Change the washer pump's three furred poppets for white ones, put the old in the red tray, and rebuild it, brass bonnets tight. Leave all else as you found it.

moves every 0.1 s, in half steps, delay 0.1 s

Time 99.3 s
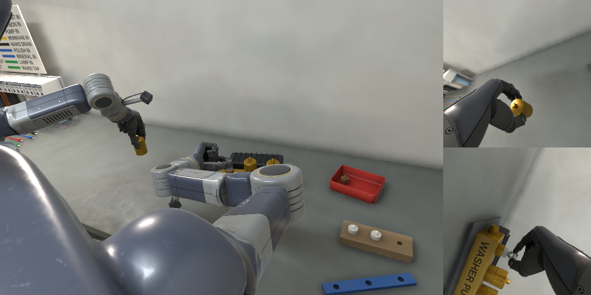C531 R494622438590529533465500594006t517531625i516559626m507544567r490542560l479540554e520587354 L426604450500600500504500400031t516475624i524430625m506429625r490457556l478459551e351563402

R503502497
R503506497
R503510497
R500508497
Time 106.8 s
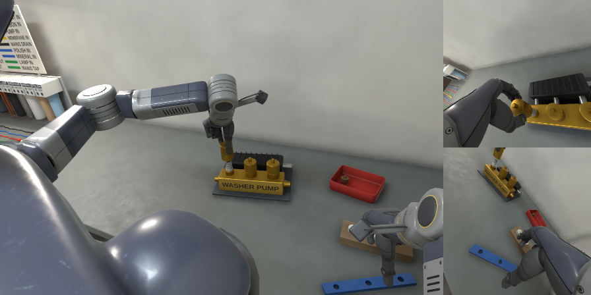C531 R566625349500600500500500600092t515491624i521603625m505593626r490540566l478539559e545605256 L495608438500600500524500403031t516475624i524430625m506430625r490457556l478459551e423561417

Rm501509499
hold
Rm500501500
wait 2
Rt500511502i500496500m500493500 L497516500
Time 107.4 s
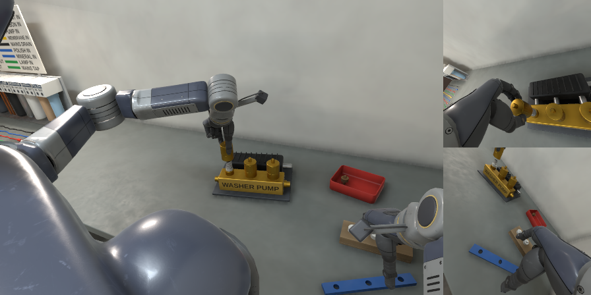C531 R566625349500600500500500600096t515488623i524601626m506606625r490540566l478539559e545605256 L495608438500600500524500403031t516475624i524430625m506430625r490457556l478459551e423561417

Rt500517502i500491500m500488500 L497538500
Rt500514501m500488500 L496548499
Rt500510500i500496498m500488500 L496544499e506520500
Rt500509499i500494499m500488500 L496534499e503512500
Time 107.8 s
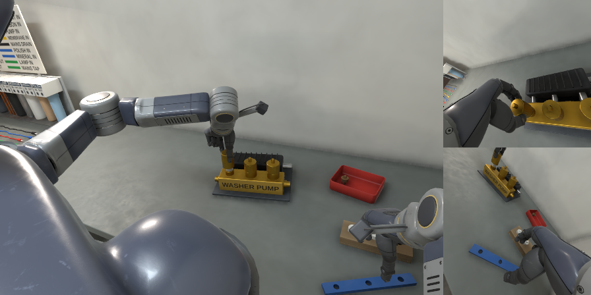C531 R566625349500600500500500600073t515504625i524592626m506594625r490540566l478539559e545605256 L495617438500600500524500403031t516475624i524430625m506430625r490457556l478459551e423565417

Rt500511500i500490500m500488500 L497522497
Rt500511500i500489500m500488500
Rt500510500i500489500m500488500
Rt500509500i500489500m500488500 L497500497t500484496i499509498
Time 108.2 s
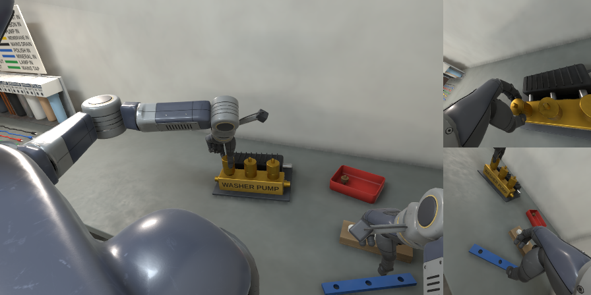C531 R566625349500600500500500600047t515517625i523580626m506578625r490540566l478539559e545605256 L495621438500600501524501403030t516475624i524430625m506429625r490457556l478459551e423567417

Rt500507500i500489500m500495500
Rt500503500i500494500m500496500
hold
Rt501505499i500497499m500495499r500500499l501500499 L496500499499508501500
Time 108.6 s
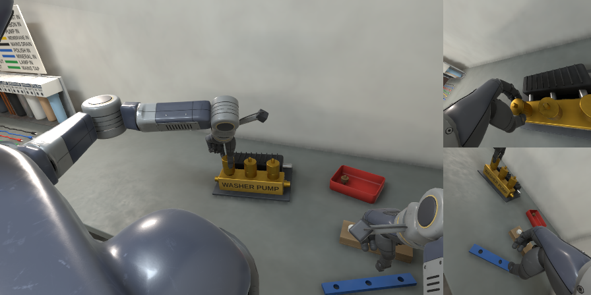C531 R566625349500600500500500600029t515524625i523569626m506569625r490540566l478539559e545605256 L495621438500600501524500403030t515475624i524430625m506429625r490457556l478459551e423567417

Rt500502500i500499500m500499500r500500501l501500500 L496500499499546501500
L496500499500586500500e418498519
Rt500499500r500500501l500500501 L496500499500606497500
Rm500501500 L497500497500608497500e403506509
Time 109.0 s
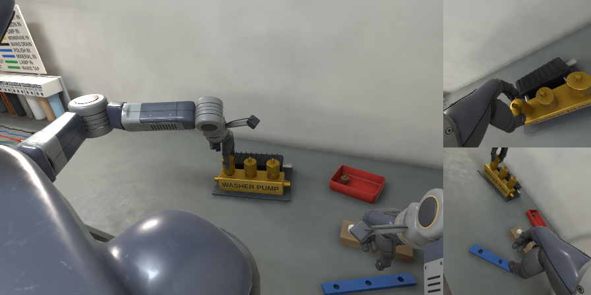C531 R566625349500600500500500600026t515526625i524568626m506567625r490540566l479539559e545605256 L495621438499600500480500402030t515475624i524430625m506429625r490457556l478459551e413567419

L497500497501598499500e421502502
L497500497500588500500e441502498
L498500496500584500500
L498498496500580497500
